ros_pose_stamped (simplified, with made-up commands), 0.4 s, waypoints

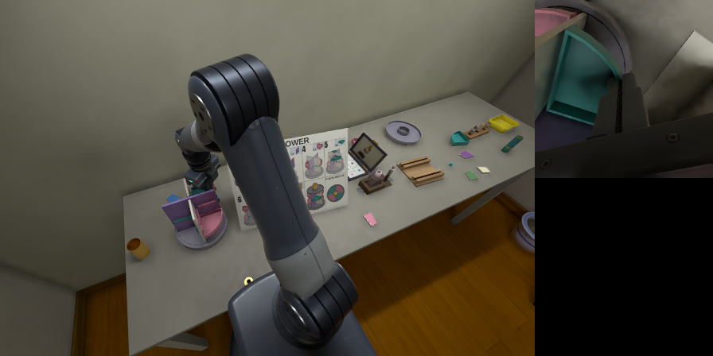R 503 129 133, -1 0 -100, 64 -77 -1, 2. Base. Camera 11 124 760, 57 -24 -78, -39 -92 0
pose: {position: {x: 0.5025, y: 0.1285, z: 0.1335}, orientation: {x: -0.941, y: -0.338, z: 0.003, w: 0.002}}
gripper: {position: 0.0021}
base: {forward: 0.0000, left: 0.0000, turn_left: 0.000}

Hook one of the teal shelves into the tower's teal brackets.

pose: {position: {x: 0.5018, y: 0.1292, z: 0.1247}, orientation: {x: -0.941, y: -0.339, z: 0.003, w: 0.002}}
gripper: {position: 0.0002}
base: {forward: 0.0000, left: 0.0001, turn_left: 0.000}
